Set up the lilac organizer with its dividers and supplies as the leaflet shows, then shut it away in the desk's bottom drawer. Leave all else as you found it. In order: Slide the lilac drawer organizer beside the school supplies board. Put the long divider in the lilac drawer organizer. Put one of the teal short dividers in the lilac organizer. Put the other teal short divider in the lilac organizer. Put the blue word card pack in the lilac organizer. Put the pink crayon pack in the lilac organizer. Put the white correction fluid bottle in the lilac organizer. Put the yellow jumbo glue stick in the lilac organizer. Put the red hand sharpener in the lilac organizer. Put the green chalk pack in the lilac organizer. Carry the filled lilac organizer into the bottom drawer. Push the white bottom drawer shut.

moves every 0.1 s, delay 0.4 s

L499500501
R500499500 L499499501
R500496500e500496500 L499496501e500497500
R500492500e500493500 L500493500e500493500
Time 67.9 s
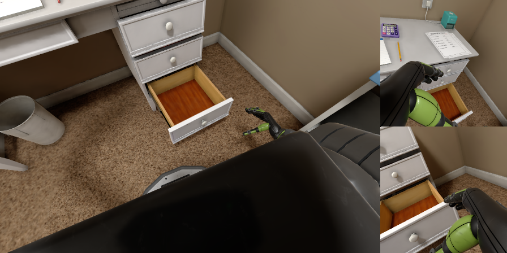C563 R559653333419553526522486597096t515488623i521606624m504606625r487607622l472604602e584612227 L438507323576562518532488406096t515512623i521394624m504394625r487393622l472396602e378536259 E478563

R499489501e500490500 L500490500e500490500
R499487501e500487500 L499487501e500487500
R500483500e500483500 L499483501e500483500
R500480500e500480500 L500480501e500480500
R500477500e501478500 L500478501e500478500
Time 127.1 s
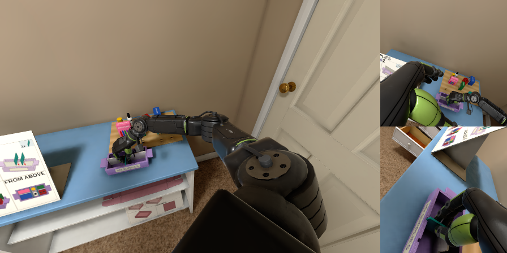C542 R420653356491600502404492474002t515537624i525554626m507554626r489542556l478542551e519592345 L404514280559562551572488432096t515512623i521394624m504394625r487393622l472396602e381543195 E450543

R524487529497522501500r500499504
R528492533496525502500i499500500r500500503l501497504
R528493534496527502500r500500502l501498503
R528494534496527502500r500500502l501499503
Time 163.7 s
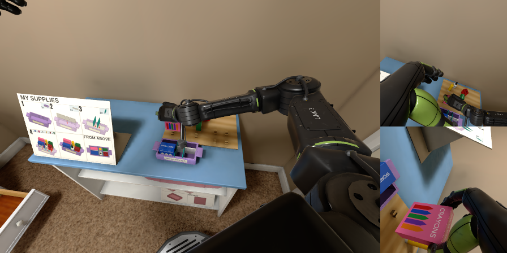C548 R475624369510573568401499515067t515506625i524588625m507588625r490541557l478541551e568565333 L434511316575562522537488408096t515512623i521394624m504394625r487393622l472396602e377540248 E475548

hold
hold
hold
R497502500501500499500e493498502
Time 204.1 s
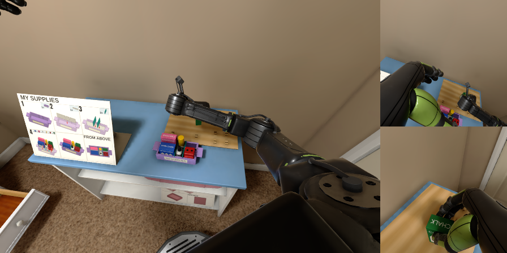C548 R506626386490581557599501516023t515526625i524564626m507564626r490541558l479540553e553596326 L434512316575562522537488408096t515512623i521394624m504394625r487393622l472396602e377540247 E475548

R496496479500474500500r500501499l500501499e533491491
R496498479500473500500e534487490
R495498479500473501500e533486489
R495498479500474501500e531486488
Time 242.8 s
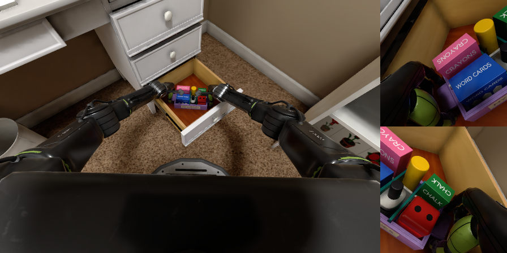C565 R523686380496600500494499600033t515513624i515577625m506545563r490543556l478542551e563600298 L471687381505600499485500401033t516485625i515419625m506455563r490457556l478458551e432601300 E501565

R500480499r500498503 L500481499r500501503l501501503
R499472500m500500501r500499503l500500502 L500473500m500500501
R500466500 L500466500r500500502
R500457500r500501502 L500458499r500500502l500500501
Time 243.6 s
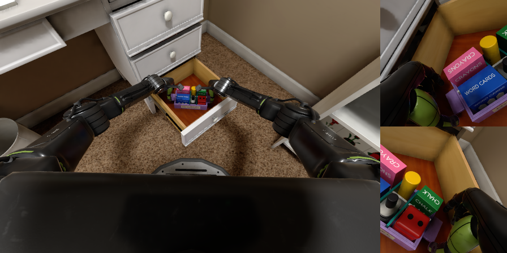C565 R523675380496600501494499600040t515509624i515584625m506544574r490539564l478539559e571597299 L471675381505600499485500401040t515491625i515415625m506457574r490461564l479461559e424599300 E501565

R513474463504502499500 L494472464505497501500e468498484
R515485453506502499500 L492482454506496501500
R516491450506502498500 L491490449506496501500
R516493449506502498500 L492493447506496501500
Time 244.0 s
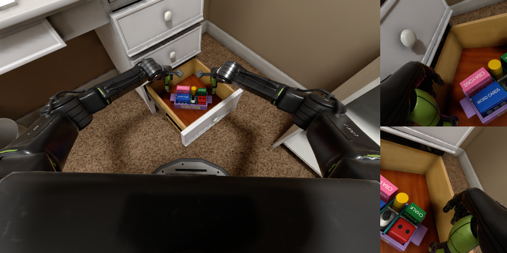C565 R523653378496600501495498600040t515509624i515584625m506544574r490540566l478539560e582589300 L471654380505600500486501401040t515491625i515415625m506457574r490460566l479461560e414592301 E501565

R516493450506502499500e528500471 L492494448506496501500
R515494452505502499500e525498473 L492494451506496501500
R513495458504502499500e519499476 L493495457505496501500
R509496469503502499500 L495496468504497501500
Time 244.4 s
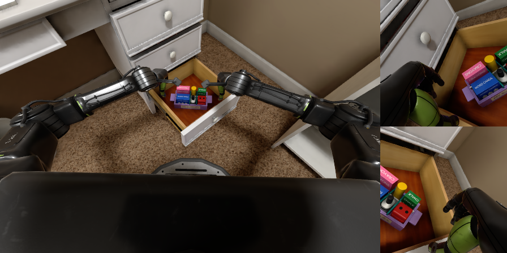C565 R530645360498599510498490599040t515509624i515584625m506544574r490540566l478539560e597589290 L467645362503600509491509401040t515491625i515415625m506457574r490460566l479461560e400593291 E501565

R506498481502501499500 L497498481
R503500491 L498500492500499500500
hold
L500500500500500500500
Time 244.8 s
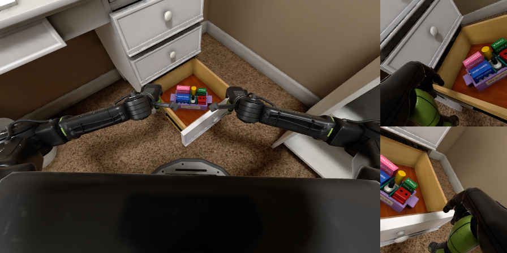C565 R536642341499598519501481598040t515509624i515584625m506544574r490540566l478539560e608589278 L464642342501598519497519402040t515491625i515415625m506457574r490460566l479461560e391596280 E501565

hold
hold
hold
hold
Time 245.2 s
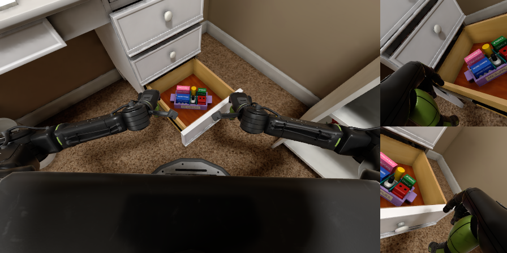C565 R538641336500598521502479598040t515509624i515584625m506544574r490540566l478539560e610589275 L463641337500598521499521402040t515491625i515415625m506457574r490460566l479461560e390597277 E501565

R499499501 L500500501
hold
R500500501 L500500500
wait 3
B500500506
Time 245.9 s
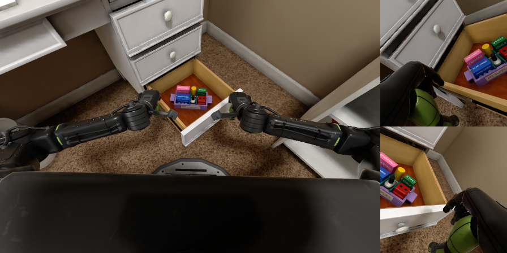C565 R538641336500598521502479598040t515509624i515584625m506544574r490540566l478539560e610590276 L463641338500598521498521402040t515491625i515415625m506457574r490460566l479461560e390597277 E501565

B501500518
B501501532
B501501545
B501501556
B502501565
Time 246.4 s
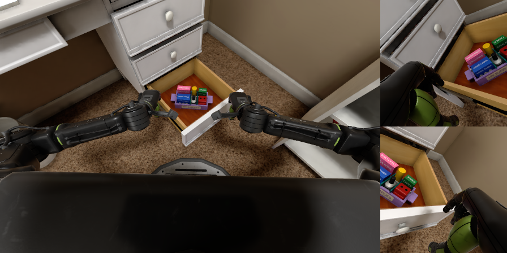C565 R538642336500598521502479598040t515509624i515584625m506544574r490540566l478539560e611590275 L463642338500598521498521402040t515491625i515415625m506457574r490460566l479461560e390597278 E501565

B502501570
B502501573
B502501572
B502501567
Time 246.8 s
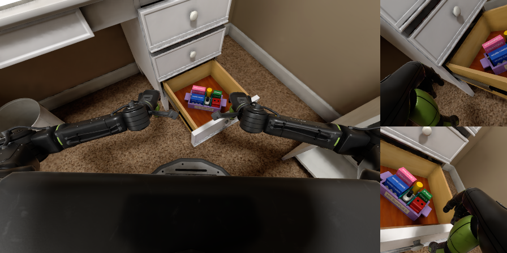C565 R538642336500598521502479598040t515509624i515584625m506544574r490540566l478539560e611590273 L463642338500598521498521402040t515491625i515415625m506457574r490460566l479461560e391597280 E501565

B502501559
B502501549
B501501537
B501500523
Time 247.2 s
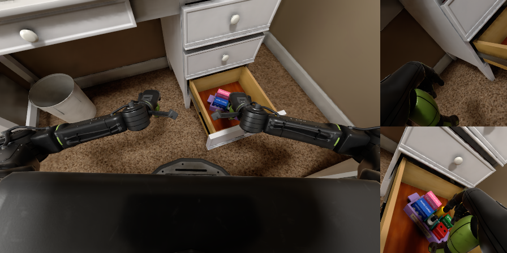C565 R538642336500598521502479598040t515509624i515584625m506544574r490540566l478539560e611590272 L463642338500598521498521402040t515491625i515415625m506457574r490460566l479461560e391597280 E501565

hold
hold
hold
hold
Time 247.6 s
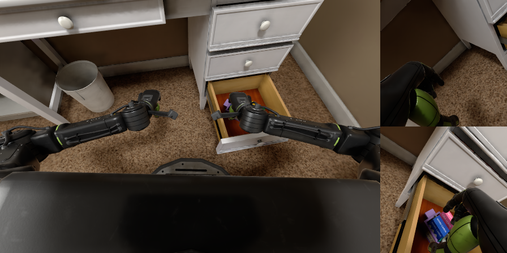C565 R538642336500598521502479598040t515509624i515584625m506544574r490540566l478539560e611590274 L463642337500598521498521402040t515491625i515415625m506457574r490460566l479461560e390597278 E501565

R504499493503501501500t500504500i500494500
R508500484506503503500
R514501474510505506500t500504500i500494500
R519501466514507507500t500504500i500495500
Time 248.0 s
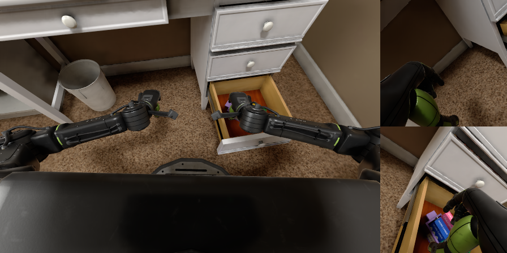C565 R538642336500598521502479598040t515509624i515584625m506544574r490540566l478539560e610590276 L463642338500598521498521402040t515491625i515415625m506457574r490460566l479461560e390597277 E501565

R522502459517508508500i500495500
R523504456518508509500t500504500i500495500e515495458
R522512458517508509500t500504500i500496500e509498465
R520522462516507508500t500504500i500496500e502505472
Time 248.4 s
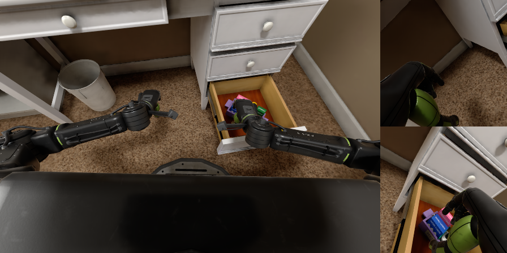C565 R543642328496595532509469595033t515513624i515578625m506544574r490540566l478539560e614590268 L463642338500598521498521402040t515491625i515415625m506457574r490460566l479461560e390597277 E501565

R517532467514506507500t500504500i500496500e495513479
R514538471512505506500t500505500i500496500e490519484
R511538478509504505500t500505500i500496500e487521489
R508535485506503503500t500505500i500496500
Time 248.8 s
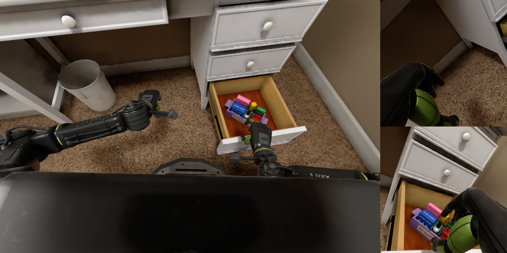C564 R552645311489583555526449582026t515517624i515573625m506544574r490540566l478539560e621589251 L463641338500598521498521402040t515491625i515415625m506457574r490460566l479461560e390597278 E501565

R504527493503502501500t500505500i500496500
R501519498t500505500i500496500
R500509500t500505500i500496500
R500503500499500500500t500505500i500495500
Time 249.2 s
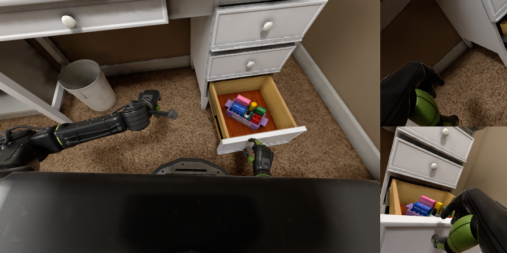C564 R557660301486572568536439571018t515523625i515568625m506544574r490540566l478539560e617596243 L463641338500598521498521402040t515491625i515415625m506457574r490460566l479461560e390597278 E501565

Rt500505500i501495500
Rt500505500i501495500
Rt500505500i501495500
R500499503t500505500i500495500
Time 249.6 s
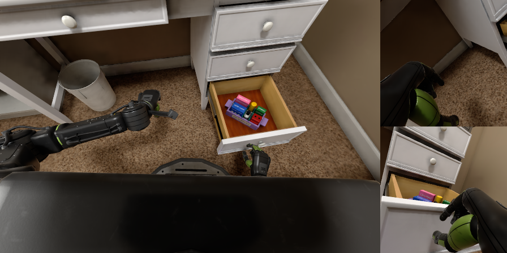C564 R558667299486570570537438569010t515529625i515563625m506544574r490540566l478539560e613601242 L463641338500598521498521402040t515491625i515415625m506457574r490460566l479461560e390597278 E501565

R498499510t500505500i500495500
R497499516t499505500i500495500
R496499521t500505500i501495500
R495499526t500502499i500498499
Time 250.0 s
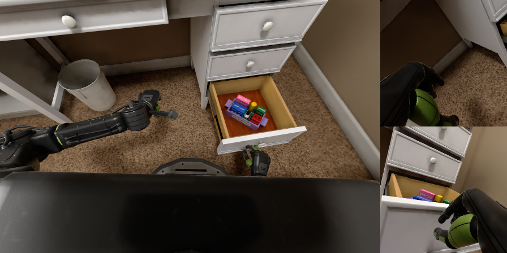C564 R558667299486571569537439570001t515535625i516557626m506544574r490540566l478539560e613601242 L463641338500598521498521402040t515491625i515415625m506457574r490460566l479461560e390597278 E501565

R493499534t501508497i501495498m500500499r500500499l501500499e494504516
R492499542500501501500t500506499i500499500m500500498r500500498l501500498e492506521
R491499548t500508499m500500499r500500499e489507522
R490499552t500507499i500502501e487507523
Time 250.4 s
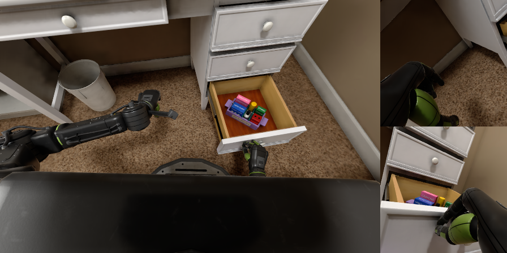C564 R557667306486571569537439570000t515538625i517550625m506544574r490540566l478539560e613601244 L463641338500598521498521402040t515491625i515415625m506457574r490460566l479461560e390597278 E501565

R490499553t501505499i500503501m500500501r500500501l500500501e486507525
R490499552t500505498e485507525
R490499552t500506498i500499500e483506525
R490499551t501507498i501497499m500500499r499500499l500500499e481505526
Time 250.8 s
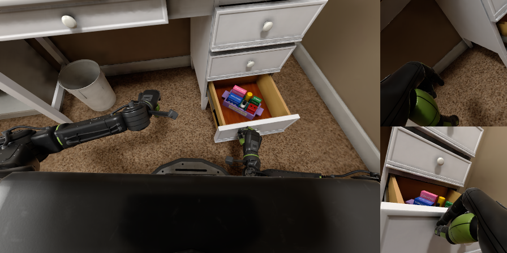C564 R554667322487571569538439570000t515538626i517548625m506544573r491540564l479539558e609604252 L463641338500598521498521402040t515491625i515415625m506457574r490460566l479461560e390597278 E501565

R490499551t501507498m500500498r499501498l500500498e479504527
R491499551m500500497l500500498e478504527
R491499551m500500497r500501498l500501498e475503527
R491499548m500500497r500501498l500501498e473501527
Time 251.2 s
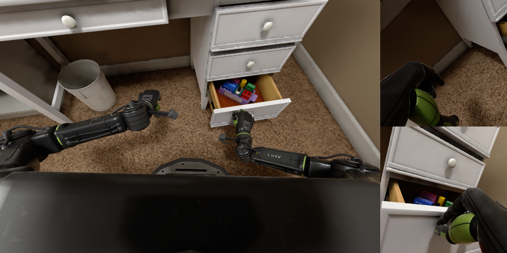C564 R549667347487571569537439570000t514539625i517550625m506544573r491540565l479539559e602607262 L463641338500598521498521402040t515491625i515415625m506457574r490460566l479461560e390597277 E501565

R491499543i500498499e474500525
R493499537500500501500r500500499e476500521
R494499530t500506498r500500499e479499517
R496499524e481498515
